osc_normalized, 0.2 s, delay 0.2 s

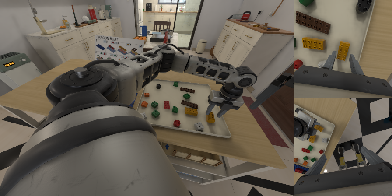R 403 26 263, 0 0 -100, 0 -100 0, 110. L 514 175 50, -1 0 -100, 69 -73 0, 42. Base. Head 62 44. Camera 79 72 449, 34 63 -70, 88 -47 0

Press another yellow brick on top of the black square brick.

[0.000, 0.000, 0.000, 0.000, 0.000, 0.000, -1.00, 0.003, 0.004, -0.012, 0.000, 0.000, 0.000, 0.24, 0.000, 0.000, 0.000, 0.000, 0.000]
